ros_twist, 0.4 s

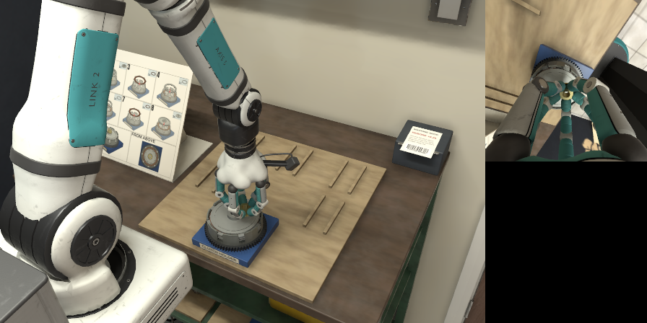R 432 -34 127, 0 0 -100, -88 48 0, 18, tips 0 -16 146, 16 -5 146, 10 14 147, -10 14 147, -16 -5 147. Base. Camera -191 -444 845, 65 43 -63, 51 -86 -5

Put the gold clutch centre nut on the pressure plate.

twist: {linear: {x: 0.021, y: 0.081, z: -0.016}, angular: {x: 0.01, y: 0.00, z: 0.45}}
gripper: {position: 0.003}
thumb: {thumb_x: 0.000, thumb_y: 0.000, thumb_z: 0.000}
index: {index_x: 0.000, index_y: 0.000, index_z: 0.000}
middle: {middle_x: 0.000, middle_y: 0.000, middle_z: 0.000}
ring: {ring_x: 0.000, ring_y: 0.000, ring_z: 0.000}
little: {little_x: 0.000, little_y: 0.000, little_z: 0.000}
cmd_vel: {linear: {x: 0.000, y: 0.000}, angular: {z: 0.000}}
